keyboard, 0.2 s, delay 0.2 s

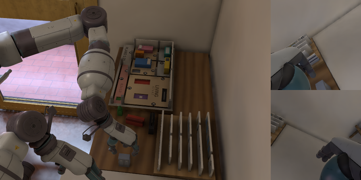R -165 792 428, 0 100 -1, 93 0 -37, 119, tips 21 -14 152, 30 130 154, 6 130 155. L -44 968 639, 0 100 1, -99 0 12, 38, tips 21 -18 153, 21 -98 155, 9 -54 93. Base. Camera 1042, 0 70 72, 100 0 0

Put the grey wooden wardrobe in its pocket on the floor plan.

L> f12 s1 x6 thumb 0 -5 0 index 0 6 0
